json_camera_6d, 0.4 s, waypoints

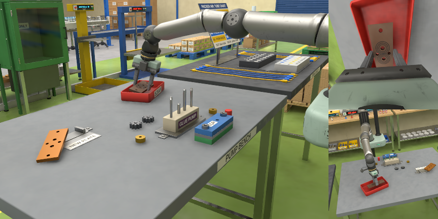R -96 -105 1352, -22 89 39, 92 32 -22, 56. Base. Camera 383, -1 -95 -32
{"arm": {"position": [-0.096, -0.105, 1.352], "rotation": [0.319, -0.310, 0.896, 0.921, 0.323, -0.217], "gripper": 0.056}, "base": [0.000, 0.000, 0.000]}

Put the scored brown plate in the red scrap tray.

{"arm": {"position": [-0.096, -0.085, 1.359], "rotation": [0.319, -0.311, 0.895, 0.920, 0.330, -0.213], "gripper": 0.045}, "base": [0.000, 0.000, 0.000]}
